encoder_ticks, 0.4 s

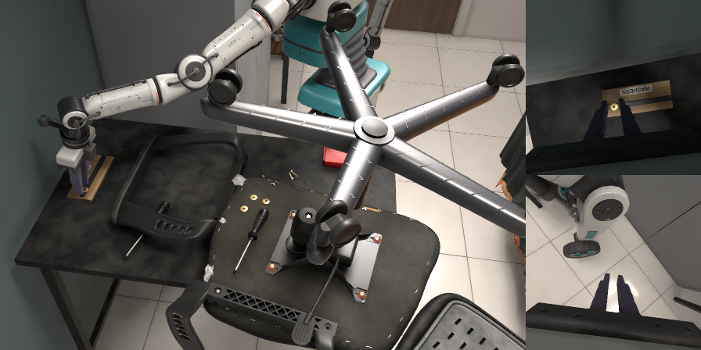R joints -6 60 -82 79 -63 -9 -103, 87 -364 449, 16 24 -96, 94 -34 8, 18. L joints 31 64 12 27 45 -81 -34, 323 796 775, 14 6 -99, 39 -92 0, 26. Torso joints 332. Base. Camera -624 1365 1845, 38 -59 -72, -83 -56 2
1978,2736,1116,2948,1337,1950,876,18,2402,2776,2185,2359,2564,1125,1656,26,332,0,0,2048

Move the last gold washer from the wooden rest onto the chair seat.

1980,2736,1114,2949,1340,1949,874,18,2421,2771,2175,2332,2557,1141,1644,26,332,0,0,2048
